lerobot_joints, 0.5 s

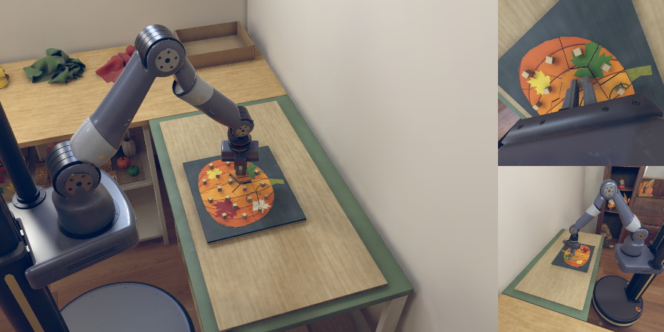R joints 4 50 89 13 37 -72, 537 -1 858, 8 13 -99, 85 -53 0, 11. Torso joints 540. Base. Camera -31 -985 1915, 38 63 -67, 85 -52 0
{"j1.pos": 3.7, "j2.pos": 50.0, "j3.pos": 88.8, "j4.pos": 12.6, "j5.pos": 37.4, "j6.pos": -71.6, "grip.pos": 10, "t1.pos": 540.3, "forward.pos": 0.0, "left.pos": 0.0, "turn_left.pos": 0.0}

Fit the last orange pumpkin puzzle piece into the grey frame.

{"j1.pos": 3.8, "j2.pos": 51.4, "j3.pos": 88.7, "j4.pos": 12.9, "j5.pos": 36.1, "j6.pos": -71.6, "grip.pos": 0, "t1.pos": 540.4, "forward.pos": 0.0, "left.pos": 0.1, "turn_left.pos": 0.0}
